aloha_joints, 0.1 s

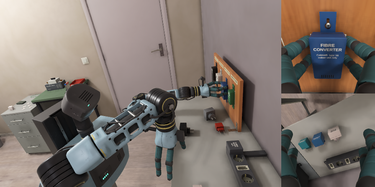R joints 140 3 -106 68 140 -99 -28, 411 34 226, 0 0 -100, 0 100 0, 112, tips 19 -66 131, 19 66 131, -19 66 131, -19 -66 131. L joints 112 117 -103 107 -153 17 -36, 477 661 173, 92 40 -1, 40 -92 0, 49, tips 19 32 130, 19 -33 131, -19 -33 131, -19 32 131. Torso joints 485. Base. Camera 625 -337 688, -54 72 -43, 84 50 -21
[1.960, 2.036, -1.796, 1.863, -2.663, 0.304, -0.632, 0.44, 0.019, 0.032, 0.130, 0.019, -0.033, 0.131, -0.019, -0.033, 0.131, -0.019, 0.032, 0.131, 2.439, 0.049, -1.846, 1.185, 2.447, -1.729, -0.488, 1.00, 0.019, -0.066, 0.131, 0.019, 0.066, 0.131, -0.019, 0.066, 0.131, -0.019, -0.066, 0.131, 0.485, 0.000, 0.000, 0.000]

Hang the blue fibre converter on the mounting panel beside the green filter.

[1.970, 2.027, -1.809, 1.853, -2.673, 0.302, -0.625, 0.31, 0.019, 0.002, 0.120, 0.019, 0.015, 0.108, -0.019, 0.014, 0.108, -0.019, -0.014, 0.109, 2.438, 0.047, -1.847, 1.182, 2.447, -1.730, -0.489, 1.00, 0.019, -0.066, 0.131, 0.019, 0.066, 0.131, -0.019, 0.066, 0.131, -0.019, -0.066, 0.131, 0.485, 0.000, 0.000, 0.000]
